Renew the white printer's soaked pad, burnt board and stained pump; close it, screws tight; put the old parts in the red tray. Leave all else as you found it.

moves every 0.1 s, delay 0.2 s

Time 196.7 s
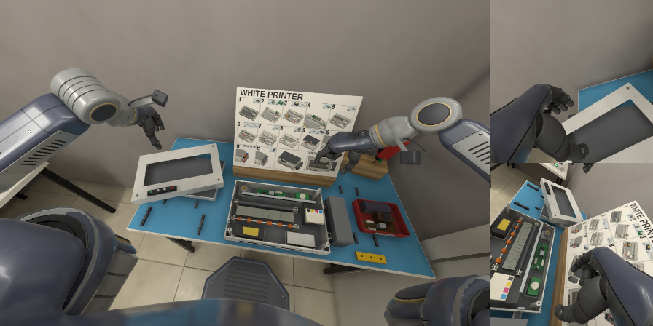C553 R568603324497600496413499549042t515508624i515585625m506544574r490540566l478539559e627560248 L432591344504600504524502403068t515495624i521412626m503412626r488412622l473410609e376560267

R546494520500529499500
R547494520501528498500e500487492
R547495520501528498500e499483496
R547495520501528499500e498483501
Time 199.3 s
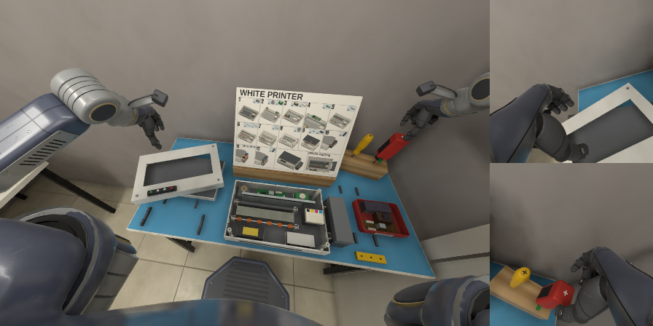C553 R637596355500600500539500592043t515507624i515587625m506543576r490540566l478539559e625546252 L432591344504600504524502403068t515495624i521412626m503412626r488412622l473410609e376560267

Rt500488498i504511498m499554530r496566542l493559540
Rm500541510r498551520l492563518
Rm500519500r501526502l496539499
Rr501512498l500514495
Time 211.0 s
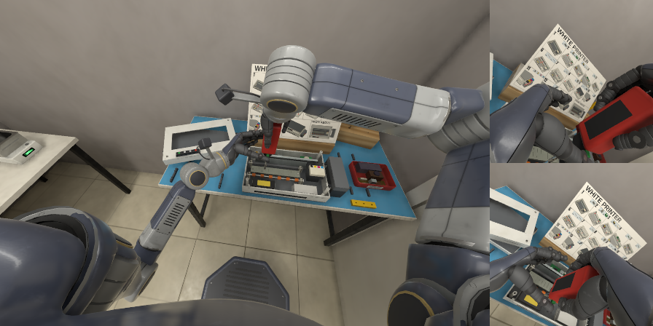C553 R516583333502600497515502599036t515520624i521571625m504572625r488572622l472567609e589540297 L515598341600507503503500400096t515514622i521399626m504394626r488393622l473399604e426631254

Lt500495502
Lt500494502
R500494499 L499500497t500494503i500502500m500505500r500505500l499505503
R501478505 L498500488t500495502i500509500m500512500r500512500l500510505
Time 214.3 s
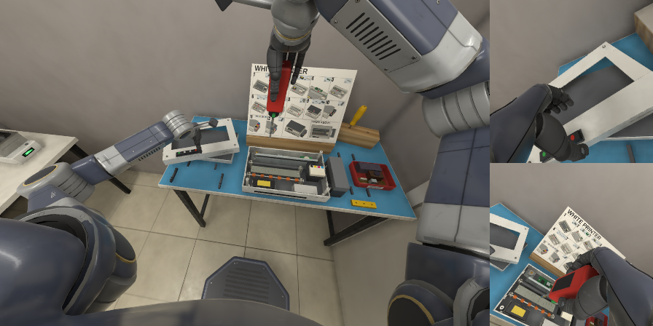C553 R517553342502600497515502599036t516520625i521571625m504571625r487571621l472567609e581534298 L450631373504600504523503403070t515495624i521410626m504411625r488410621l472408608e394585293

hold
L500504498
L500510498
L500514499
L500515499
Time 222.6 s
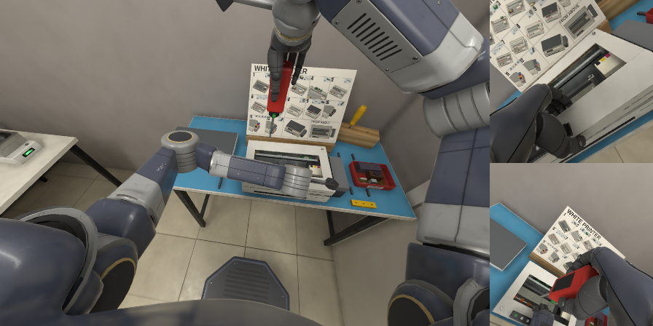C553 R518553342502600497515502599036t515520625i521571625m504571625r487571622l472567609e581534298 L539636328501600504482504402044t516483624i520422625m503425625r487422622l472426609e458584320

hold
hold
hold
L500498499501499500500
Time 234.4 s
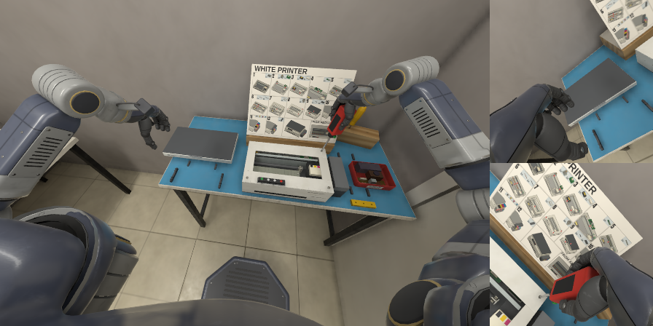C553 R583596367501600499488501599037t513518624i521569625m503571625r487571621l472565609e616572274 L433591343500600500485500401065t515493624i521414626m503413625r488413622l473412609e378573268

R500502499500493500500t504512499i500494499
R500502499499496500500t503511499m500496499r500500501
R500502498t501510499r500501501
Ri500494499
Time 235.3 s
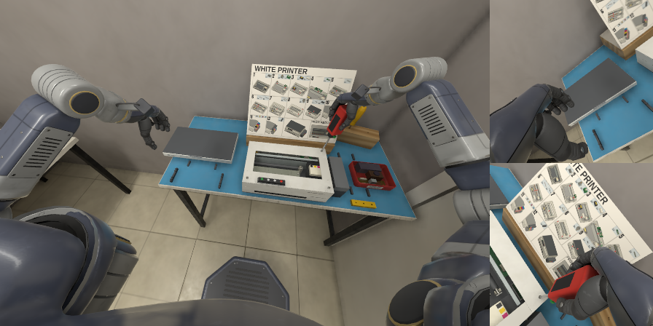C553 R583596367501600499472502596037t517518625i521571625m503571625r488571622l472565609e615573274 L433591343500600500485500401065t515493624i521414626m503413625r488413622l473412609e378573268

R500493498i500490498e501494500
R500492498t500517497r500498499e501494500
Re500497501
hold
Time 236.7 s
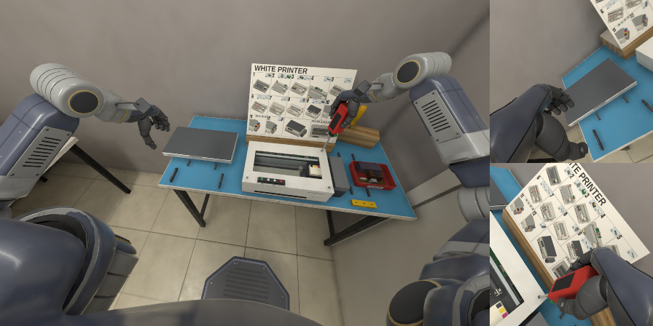C553 R583594367501600498472502596037t516519625i521571626m504571626r487570621l472565609e615571274 L433591343500600500485500401065t515493624i521414626m503413625r488413622l473412609e378573267

R500494499t501531491i500484495m501490496r501496499
R499487492501502500500t502532491
R497479479500505500500i499483496
R496478466500507500500r500496499e512491482
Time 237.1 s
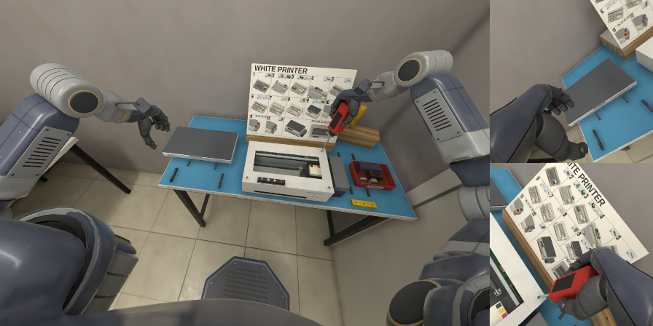C553 R583593366501600498473502596036t514519625i521570625m504571626r487571622l472565609e615570275 L433591343500600500485500401065t515493624i521414626m503413625r488413622l473412609e377573267

R494486456500510500500e514497475
R494494451500512500500e514501471
R494497451500512500500e512502472
R493497451499512500500e510501474
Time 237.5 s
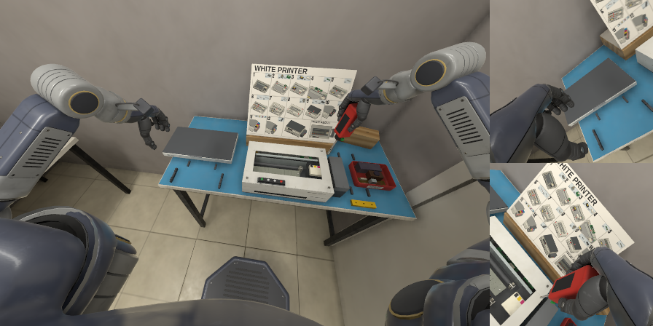C553 R581587351500600499485501599036t515519625i521570626m504571626r487571622l472565609e620569267 L433591343500600500485500401065t515493624i521414626m503413625r488413622l473412609e378573267

R493496451499512500500e508499476
R494502455499511500500e507501476
R495513461499509500500e505508477
R496518474499506500500e503513483
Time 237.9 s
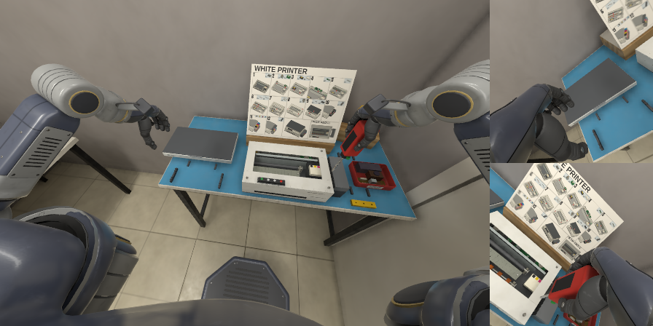C553 R578586330500600499504501600036t515519625i521570626m504571626r487571622l472565609e625569254 L433591343500600500485500401065t515493624i521414626m503413625r488413622l473412609e378573268

R498515489e500510493
R500509497e500505497
R500503499
hold
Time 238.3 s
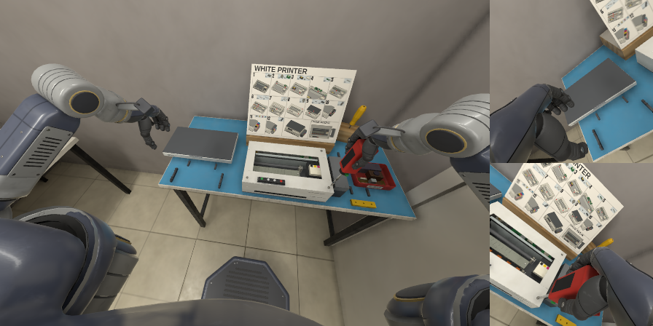C553 R577592322500600499511501599036t515519625i521570626m504571626r487571622l472565609e626573247 L433591343500600500485500401065t515493624i521414626m503413625r488413622l473412609e378573268

hold
hold
R500498500
R499498500
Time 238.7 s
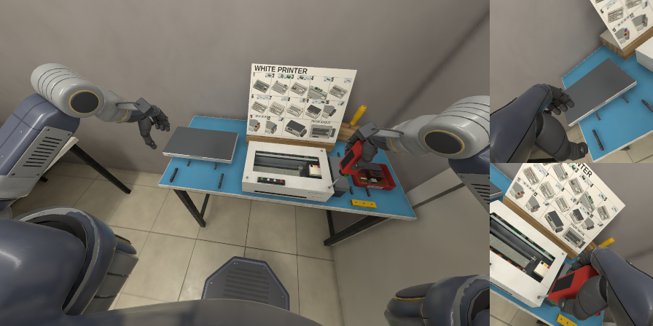C553 R577593321500600498511502599036t515519625i521570626m504571626r487571622l472565609e626574246 L433591343500600500485500401065t515493624i521414626m503413625r488413622l473412609e378573268

hold
hold
hold
R500500499
R500503499
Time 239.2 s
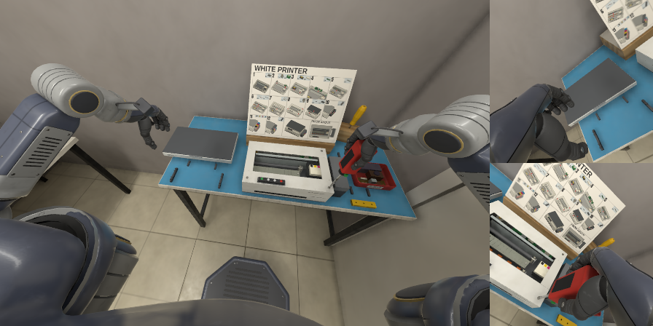C553 R576593322500600498511502599036t515519625i521570626m504571626r487571622l472565609e626573247 L433591343500600500485500401065t515493624i521414626m503413625r488413622l473412609e378573268

R500505499t503532491i500483495m500490497
R500506499
R500505499 L500499499
R499507499
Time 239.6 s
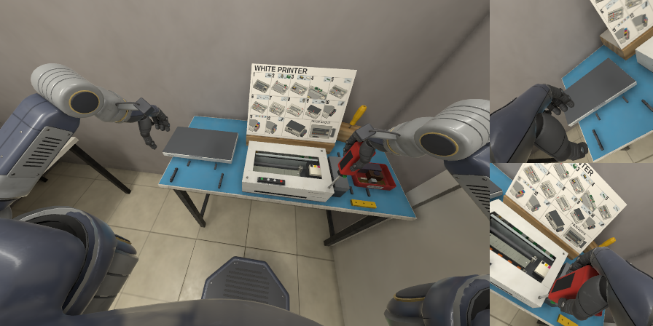C553 R576594322500600499511501599036t515519625i521570626m504571626r487571622l472565609e626575246 L433591343500600500485500401065t515493624i521414626m503413625r488413622l473412609e378573268

hold
hold
hold
hold
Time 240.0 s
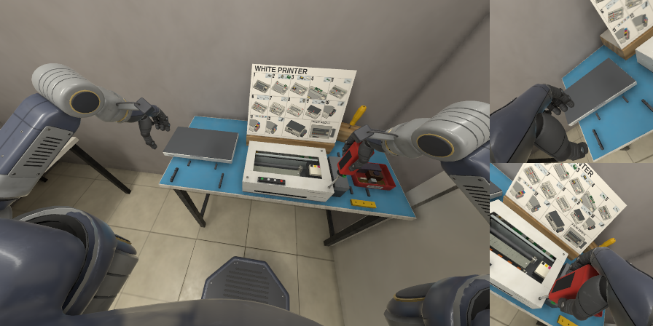C553 R576595322500600499511501599036t515519625i521570626m504570625r487570621l472565609e626575247 L433591343500600500485500401065t515493624i521414626m503413625r488413622l473412609e378573269

hold
hold
hold
hold
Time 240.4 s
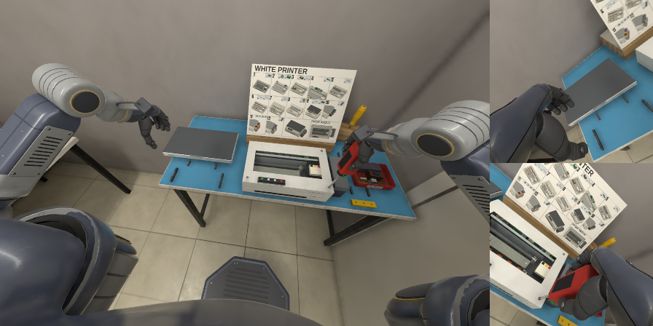C553 R576595322500600499511501599036t515519625i521570626m504570625r487570621l472565609e626575247 L433591343500600500485500401065t515493624i521414626m503413625r488413622l473412609e378573269

R501506498
hold
hold
hold
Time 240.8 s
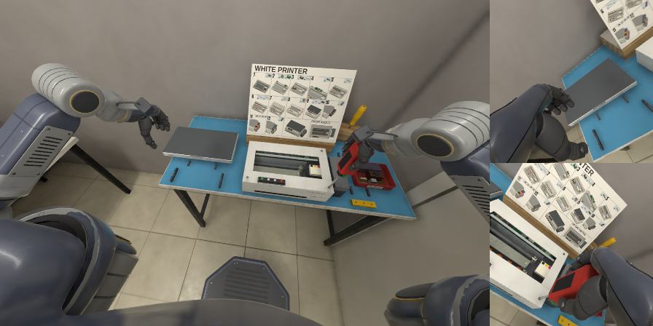C553 R577595322500600499511501599036t515519625i521570626m504570625r487570621l472565609e626575247 L433591343500600500485500401065t515493624i521414626m503413625r488413622l473412609e378573268

R501506499
hold
R501506498
hold
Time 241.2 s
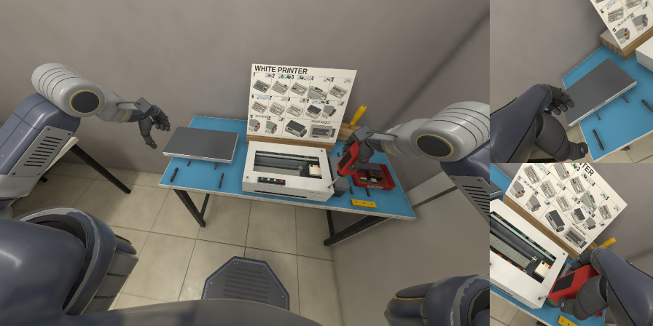C553 R577595322500600499511501599036t515519625i521570626m504570625r487570621l472565609e626576247 L433591343500600500485500401065t515493624i521414626m503413625r488413622l473412609e378573268

hold
Rt504533490i499483495
R500506499t506546481i499476491m500486495r501495499
Rt506548479i499474490m500485494
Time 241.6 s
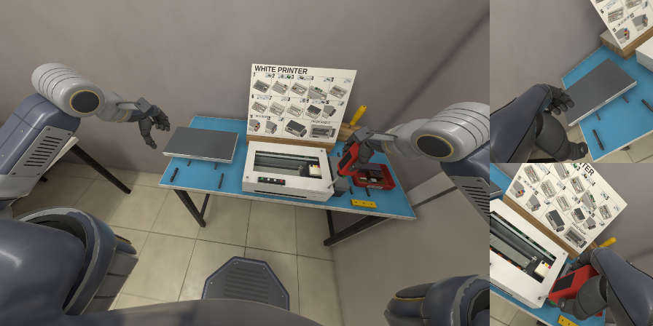C553 R577595322500600499511501599036t515519625i521570626m504570625r487570621l472565609e626576247 L433591343500600500485500401065t515493624i521414626m503413625r488413622l473412609e378573268

Rt505548479i499473490
Ri499471490m501484494r500495499
R501506498t503547480i500472490
Rt502545481m501485495
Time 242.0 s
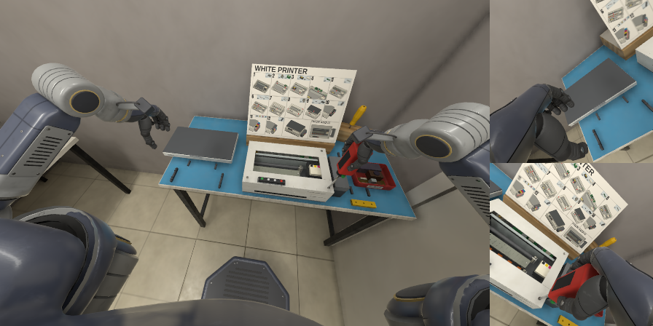C553 R576596322500600499511501599035t518521624i520571625m503570625r488570621l472565609e626576247 L433591343500600500485500401065t515493624i521414626m503413625r488413622l473412609e378573268

Rt501543483i500474491m501486495
Rt500541484i499475492
Rt500539485i499476492m501487495
Rt500538486m501487496r501496499
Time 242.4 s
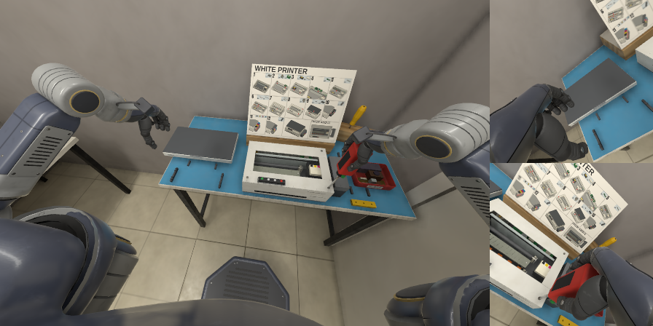C553 R577596322500600499511501599035t518521624i520571626m504570625r487569621l472565609e626576247 L433591343500600500485500401065t515493624i521414626m503413625r488413622l473412609e378573268

Ri499477493
R500505498t500539486
Rt502539486
R501506498t504539486r500495499
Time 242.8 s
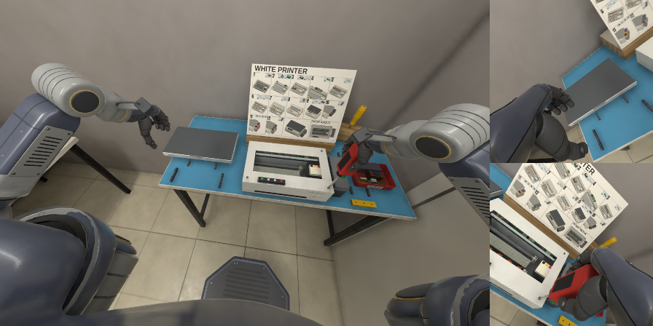C553 R576596322500600499510501599036t514520624i521570625m504571626r488571621l472565609e626576246 L433591343500600500485500401065t515493624i521414626m503413625r488413622l473412609e378573268

hold
Rt509540487i500481494
hold
R502506499t516540487i499485495m499487496
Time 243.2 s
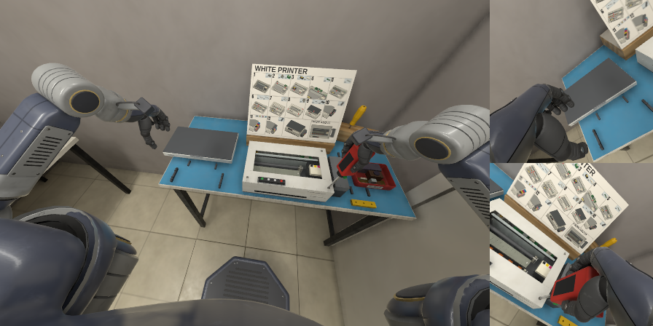C553 R576596322500600499510501600035t507518624i521567625m505571626r487573622l472565609e626576246 L433591343500600500485500401065t515493624i521414626m503413625r488413622l473412609e378573269

Rt520541487i498487496m499488496
Rt524541488i498489497
Rt525541487
Rt526541487
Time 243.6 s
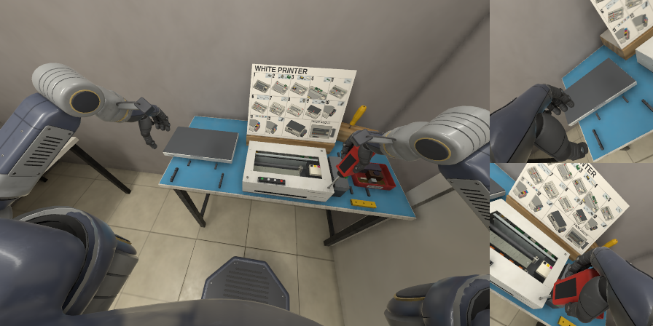C553 R576596322500600499508500600035t502518623i522564624m506571625r487573622l472565609e626577246 L433591343500600500485500401065t515493624i521414626m503413625r488413622l473412609e378573269

Rt527540487m498488496r500495499
R502504499499498500500t525532492i498493498m498490497r500496499
R502501499499491500500t522526495i498495499m498491498
R501501499499487500500t519522497i498497499m498492498
R501500499500486500500t515519497i499497499m499494498
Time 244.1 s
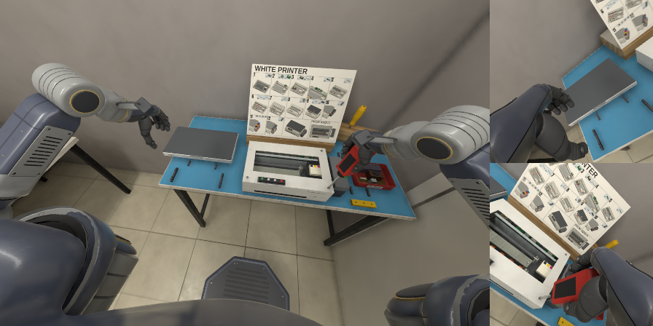C553 R576596322501600499505501600036t505517624i522565625m505571625r487573622l472565609e626577245 L433591343500600500485500401065t515493624i521414626m503413625r488413622l473412609e378573269

R500500498500486501500t512516498i499497499m499494499
R499500498500487501500t509514498i500496499m500495499r501499500e499505495
R499500499500488500500t507513498
R499500499500491500500t505512499i500495499
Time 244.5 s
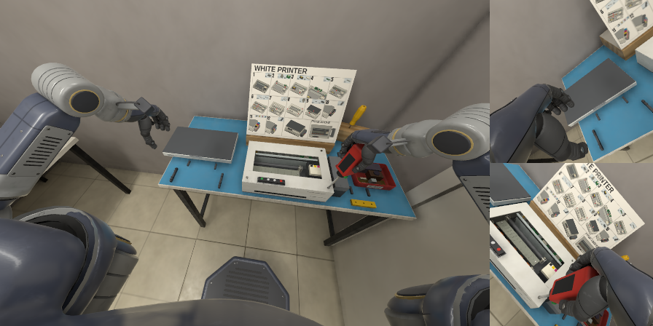C553 R576596322501600499482502598038t513518624i521569625m504571625r487571621l472565609e625580243 L433591343500600500485500401065t515493624i521414626m503413625r488413622l473412609e378573268

R499500498500495500500t503511499m500496499
R500500499t501511499
Rt500510499
hold
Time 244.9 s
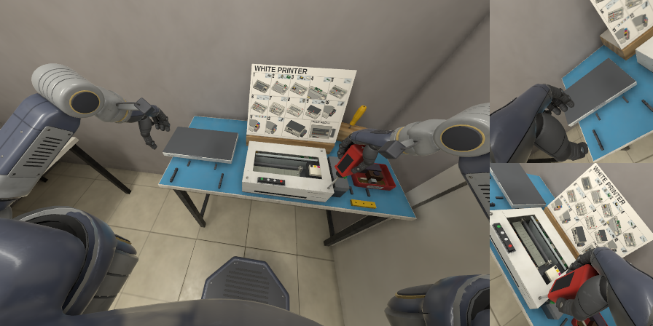C553 R576596321501600499468501595038t518518625i521571625m504570625r487570621l472565609e625581242 L433591343500600500485500401065t515493624i521414626m503413625r488413622l473412609e378573268

Rt500511498
R500499499t500516497i500492499m500496499r500499500
R500497498t500519496i500491498m500495498
R500494499
R500491499t499518496r500498500
Rt500518497i499490498
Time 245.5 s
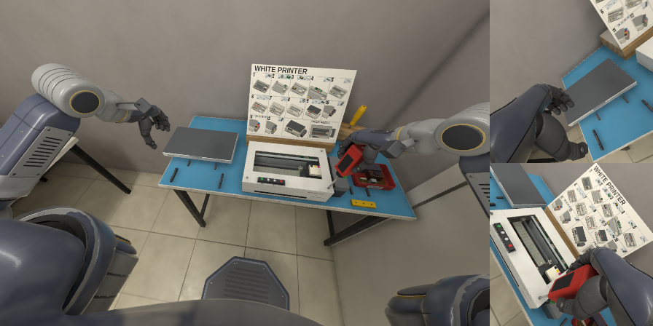C553 R576596321501600498468502595037t517519625i521571626m504571626r487570622l472565609e625581242 L433591343500600500485500401065t515493624i521414626m503413625r488413622l473412609e378573268

R499496498
hold
hold
R500494499t499517497i500490498r500497499e502494500
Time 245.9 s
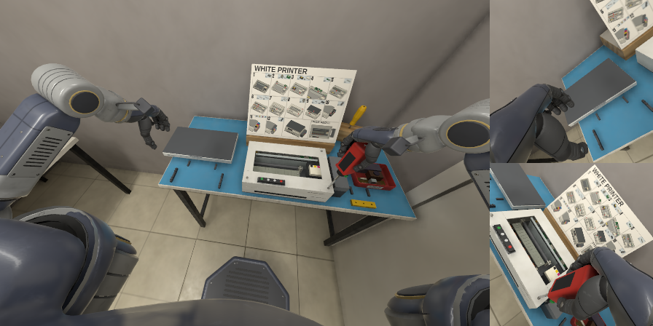C553 R576594321501600499468502595037t517519625i520571626m503571625r487570622l472565609e625580242 L433591343500600500485500401065t515493624i521414626m503413625r488413622l473412609e378573268

R498489500t500525494i500486497m501492498r501496499e502490505
R485482501t500531490i500483495m501490497e502484516
R470478503t500532490i500483495e500478528
R457483505r500496499e496477537
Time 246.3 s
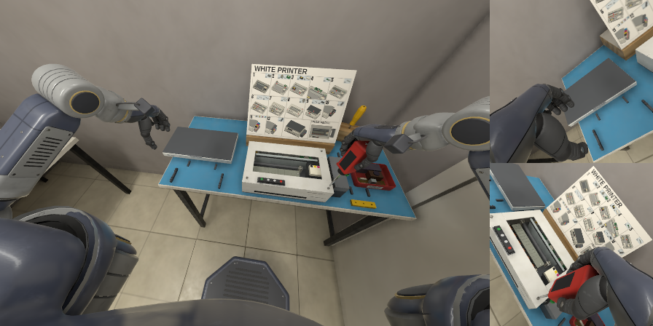C553 R576592321501600499468502595037t516519625i520571626m503571625r487570622l472565609e625578243 L433591343500600500485500401065t515493624i521414626m503413625r488413622l473412609e378573268

R449493506i500482495e491479542
R446498506500499500500e486481545
R446497506501499500500e481482547
R446497506e475481548
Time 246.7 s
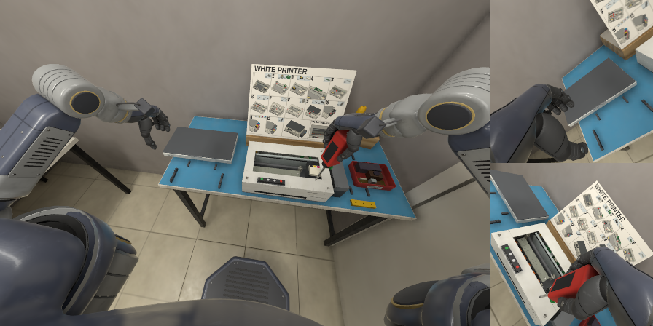C553 R559586324501600498468502595036t516520625i521571626m504571626r487570622l472565609e624568258 L433591343500600500485500401065t515493624i521414626m503413625r488413622l473412609e378573268

R447497506e471482547
R447497506e466482544
R447497506e462483541
R447497506e460485537
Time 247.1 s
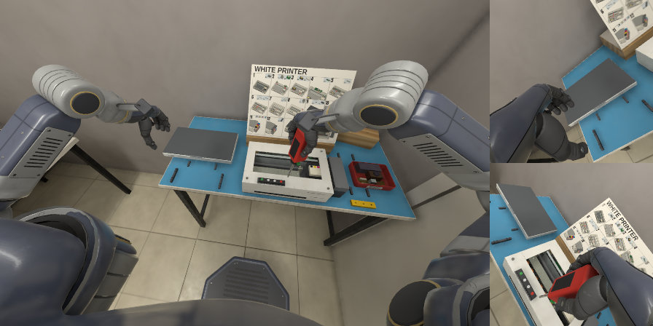C553 R535586327501600499467501594036t516520625i521571626m504571626r487570622l472565609e613560279 L433591343500600500485500401065t515493624i521414626m503413625r488413622l473412609e378573267

R448499506e458489533
R455508505t499531491e462497526
R465516503e471503518
R482517501
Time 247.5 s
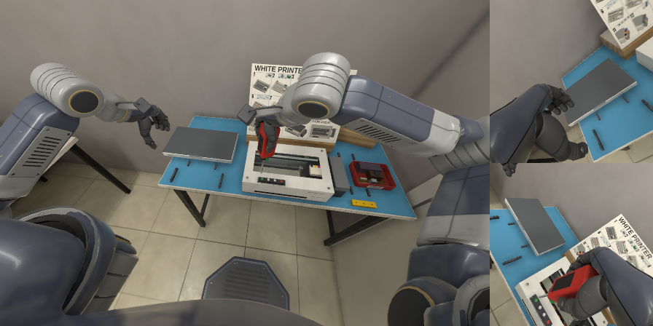C553 R511585331501600499467502594036t516520625i521571626m504571626r487570622l472565609e596553296 L433591343500600500485500401065t515493624i521414626m503413625r488413622l473412609e378573268

R496511500
R502505498
R502501498
hold
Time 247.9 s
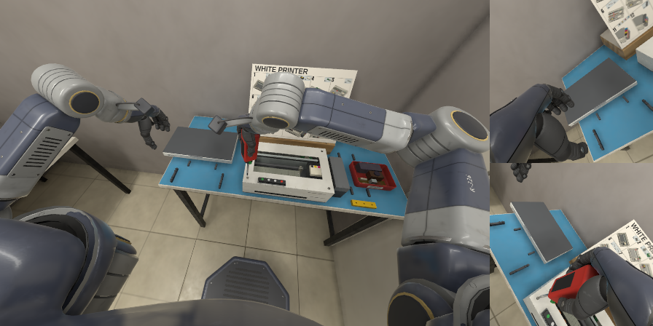C553 R502592332501600499467502594036t515520625i521571626m504571626r487570622l472565609e588555301 L433591343500600500485500401065t515493624i521414626m503413625r488413622l473412609e378573267

hold
R501499499
R502501499
hold
